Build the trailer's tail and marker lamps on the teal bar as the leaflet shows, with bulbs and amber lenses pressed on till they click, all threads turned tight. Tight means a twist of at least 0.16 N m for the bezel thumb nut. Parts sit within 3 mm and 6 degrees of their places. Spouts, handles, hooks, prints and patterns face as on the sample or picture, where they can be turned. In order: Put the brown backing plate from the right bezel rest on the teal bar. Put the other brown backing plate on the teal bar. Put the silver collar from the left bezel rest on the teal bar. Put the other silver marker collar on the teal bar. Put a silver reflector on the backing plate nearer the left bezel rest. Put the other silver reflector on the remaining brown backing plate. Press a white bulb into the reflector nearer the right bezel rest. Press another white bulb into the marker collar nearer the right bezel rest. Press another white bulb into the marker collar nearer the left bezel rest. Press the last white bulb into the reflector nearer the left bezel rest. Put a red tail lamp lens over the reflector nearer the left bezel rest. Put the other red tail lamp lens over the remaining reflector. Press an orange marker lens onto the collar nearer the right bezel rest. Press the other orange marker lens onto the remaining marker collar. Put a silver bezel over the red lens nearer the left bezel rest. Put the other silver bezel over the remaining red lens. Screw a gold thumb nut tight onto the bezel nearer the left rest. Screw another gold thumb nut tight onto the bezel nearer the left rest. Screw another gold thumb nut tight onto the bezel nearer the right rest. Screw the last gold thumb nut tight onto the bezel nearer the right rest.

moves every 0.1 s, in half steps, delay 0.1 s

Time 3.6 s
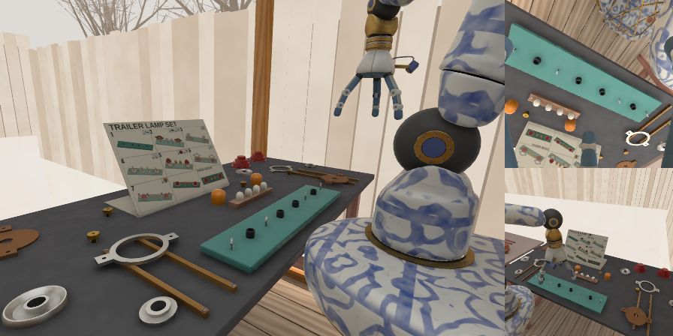C514 R578504427500600499444499417142t500418647i571541647m429541647e592432349

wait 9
R500500502500502500500
R500506518500512500500
R502514538500526500500t500503500i498499500m502499500
R501524566500548500500t500508500i493496500m507496500
R503532589500570500500t500512500i490494500m510494500
R504540605502590498500t500510500i491495500m509495500
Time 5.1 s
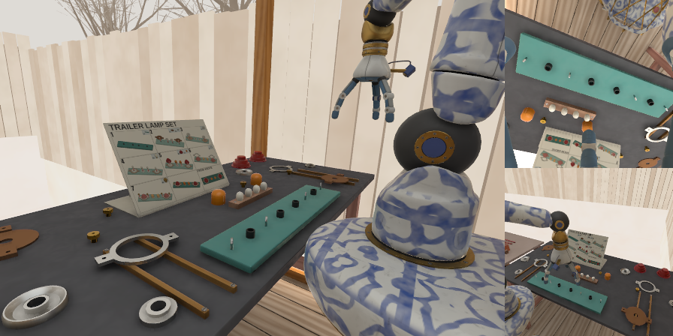C514 R578508437500600499425499434135t500424647i566538647m434538647e575430361

R507546611502604498500t500508500i491495500m509495500
R508548605502608500500t500506500i491495500m509495500
R506552601502610500500t500505500i491495500m509495500
R505554593502610498500t500506500i491495500m509495500
R505556589504610498500t500507500i491495500m509495500
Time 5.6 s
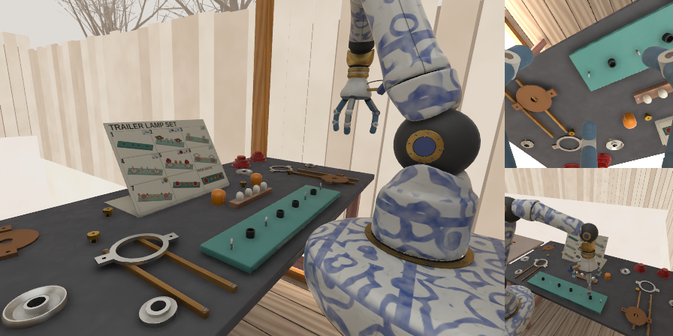C514 R580520464500600498403501522105t500437647i551530647m449530647e548443394

R503560587504610500500t500507500i491494500m509494500e467580593
R504562585504610500500t500508500i490494499m510494499e477584590
R504566585502610500500t500508500i490494495m510494495e490588585
R504568583504610502500t500508499i490494490m511494490e502588579
R506574585504610502500t500508499i489494487m511494487e513596576
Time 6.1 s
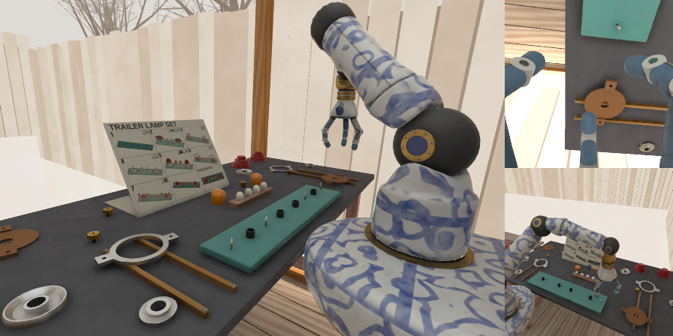C514 R581536487501600498466502594073t500449647i536521644m464521644e544466418

R503578587504608500500t500510495i491495491m509495491
R504580585502598500500t500512491i496498495m503498495
R502574577504584502500t500512488i498499499m502499499
R504556561504562502500t500510492i498499499m502499499
R502536542504540502500t500506500i493496497m507496497
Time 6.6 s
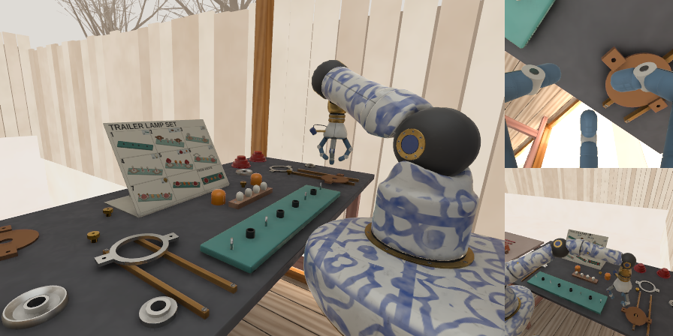C514 R582556508501600499549501587046t500467636i526515633m474515633e554490433

R500518522502520502500t500495505i499500500m501500500
Rt500498500i501501501m499501501
R500500500502500500500t500502495
Rt500505496i496497498m504497498
Rt500509495i489493493m511493493
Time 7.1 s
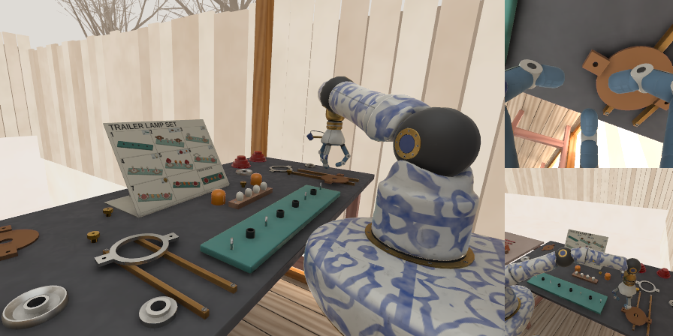C514 R582559512500600500560500580042t500469634i524515633m476514633e557493435

R500502502t500501499i501500500m499500500
R500516502i506503503m494503503
R500532504i507504504
R501548506
R501556506502500500500m499501500
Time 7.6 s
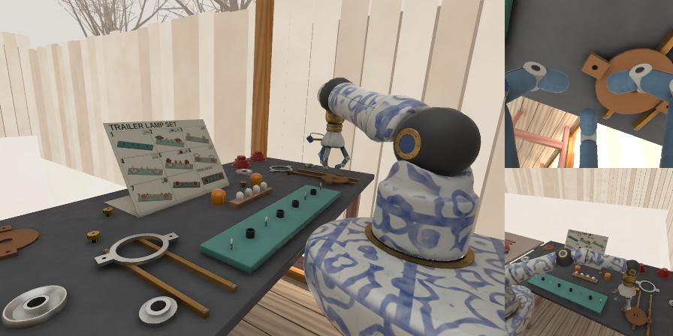C514 R582564513500600500560500580041t500471633i524514633m475514633e558496435

R502554504
R500544502
R500534500
R500524500
R498512500
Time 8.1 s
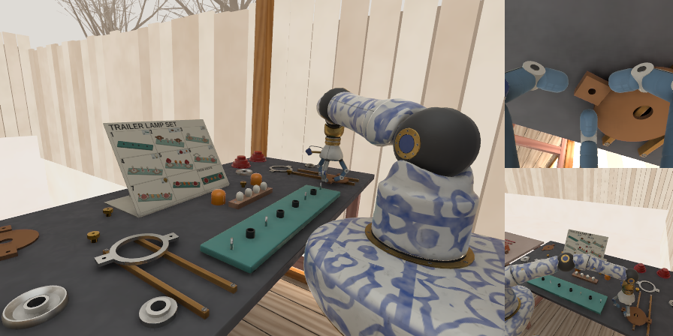C514 R582576513500600500560500580042t500471633i525514633m475514633e558502436

hold
hold
Rt500504500i497499500m502499500
Rt500509500i492496500m507496500
Rt500512500i489494500m510494500
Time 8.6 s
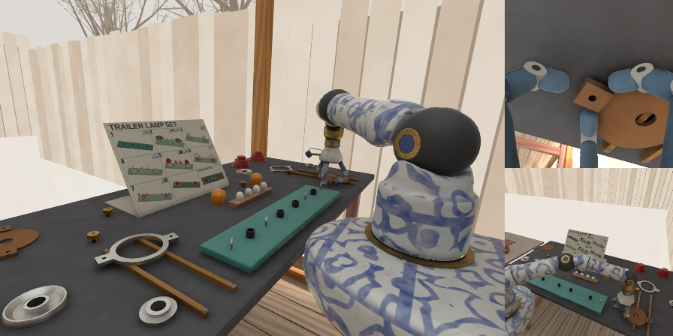C514 R582577513500600501559500580036t500475633i522513633m477513633e557502436

Rt500510500i489494500m510494500
Rt500508500i500500499m500501499
Rt500498499i494498496m506498496
Rt500502495i486493490m514493490
Rt500507492i480489484m520489485
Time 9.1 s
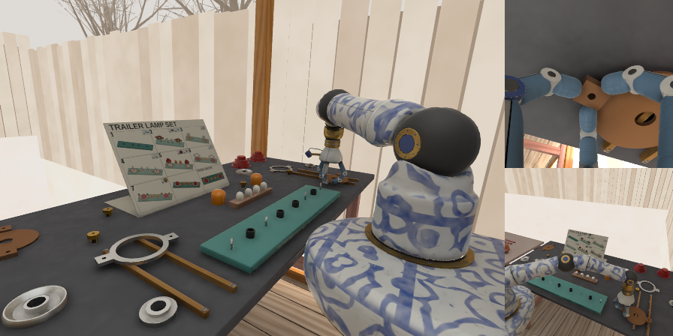C514 R582577513500600501559500580025t500482632i519509633m479510633e557502436

Rt500509493i478490484m522490485
Rm522492485
Rt500507496i478494485
Rm522495486
hold
R500496500
R500476500m523495485e496494498
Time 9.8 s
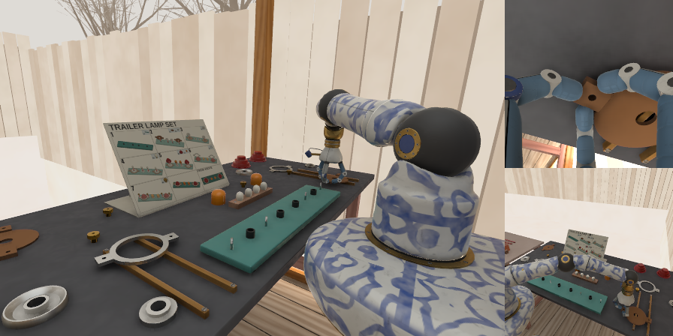C514 R582577513500600501559500580022t500485629i519506633m480507632e557502436

R500450498e494480495
R498426496t500505497i477494484e493466491
R493414487t500504498
R476428457
R457448425
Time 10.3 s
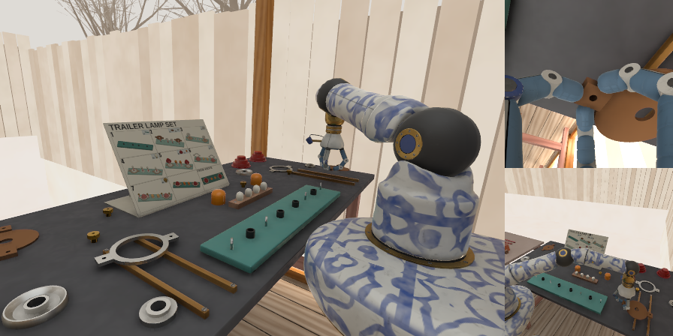C514 R580560510499600501560500580021t500485629i519507633m480507633e552491433

R440464398500498498500i477495483
R431472383e388422411
R428484374498498498500t500503499m523495484e397434403
R426494372496498498500i476495483e412444399
R428510372496498498500e424452396
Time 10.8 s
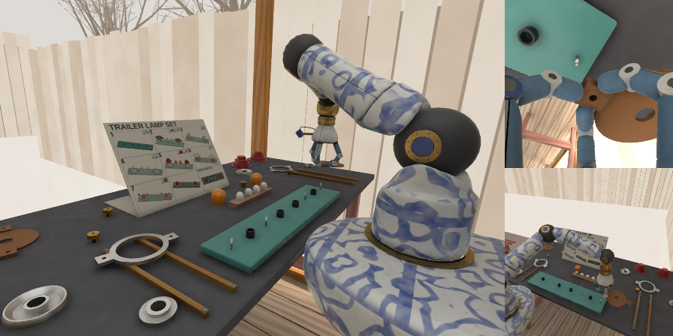C514 R562554480500600502558499581021t500485629i519507633m480507633e525471409

R430522375e436462397
R435530385498498498500e447472406
R443538402t500502500m524496484e460484422
R466544438e474502459
R485544472i476495482e485514492
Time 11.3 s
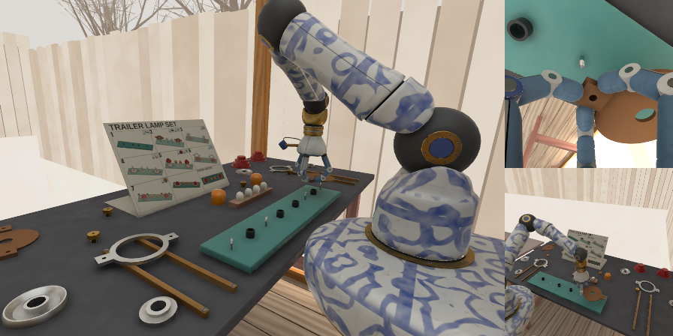C514 R547562454501600502557498582021t500485629i519507633m480507633e512464388

R497530494
R500510498498498500500
Rm524496483
Ri475496482
R498500502t500501500
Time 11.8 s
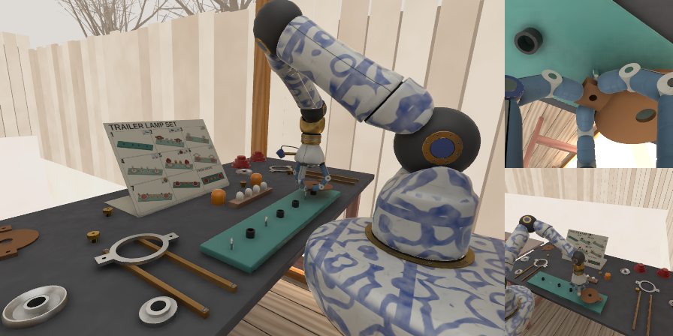C514 R547566453501600500557499582021t500485629i519507633m480507633e512466389

R498502502504502498500
R496502504506502499500t500501501
R496502504506502497500
R496502504504500496500i475496481
R498506504504500498500
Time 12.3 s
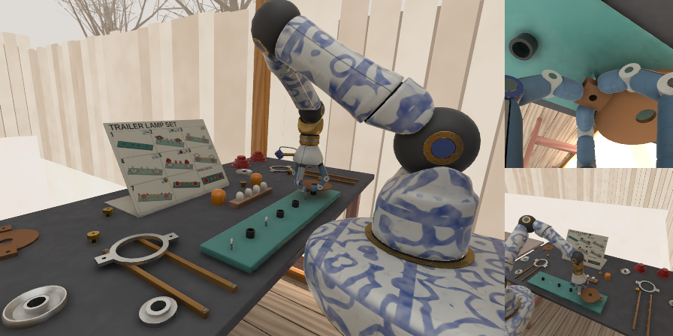C514 R546567454503600504557495582021t500485630i519507633m480507633e510466387

R500508502m525497483
R500508500t500500501
R500508500
R500508500
R500508500
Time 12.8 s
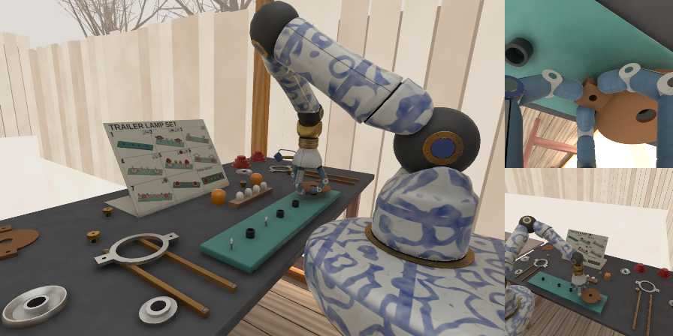C514 R546569454502600505557494582022t500485630i519507633m480507633e510467388

R500508498i474497481
R500508498t500499500
R500510500498500500500
R500510500496500502500
R500512500t500500501
